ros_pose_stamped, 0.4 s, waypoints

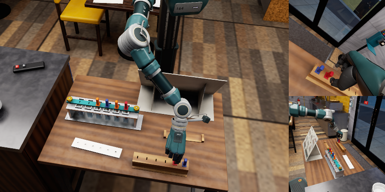R 688 -145 119, 0 0 -100, 95 -33 0, 22, tips 15 21 124, 15 72 126, 6 43 74, -10 40 66, -22 39 60. Base. Camera 1171 -408 1099, -64 14 -75, 18 98 4
pose: {position: {x: 0.6880, y: -0.1451, z: 0.1185}, orientation: {x: 0.814, y: 0.580, z: 0.000, w: 0.000}}
gripper: {position: 0.0215}
thumb: {thumb_x: 0.0150, thumb_y: 0.0213, thumb_z: 0.1242}
index: {index_x: 0.0152, index_y: 0.0724, index_z: 0.1258}
middle: {middle_x: 0.0062, middle_y: 0.0432, middle_z: 0.0741}
ring: {ring_x: -0.0103, ring_y: 0.0403, ring_z: 0.0657}
little: {little_x: -0.0217, little_y: 0.0387, little_z: 0.0596}
base: {forward: 0.0000, left: 0.0000, turn_left: 0.000}

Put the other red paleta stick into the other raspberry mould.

pose: {position: {x: 0.6878, y: -0.1443, z: 0.0882}, orientation: {x: 0.814, y: 0.580, z: 0.000, w: 0.000}}
gripper: {position: 0.0135}
thumb: {thumb_x: 0.0152, thumb_y: 0.0282, thumb_z: 0.1242}
index: {index_x: 0.0153, index_y: 0.0642, index_z: 0.1254}
middle: {middle_x: 0.0062, middle_y: 0.0436, middle_z: 0.0741}
ring: {ring_x: -0.0104, ring_y: 0.0404, ring_z: 0.0654}
little: {little_x: -0.0212, little_y: 0.0391, little_z: 0.0593}
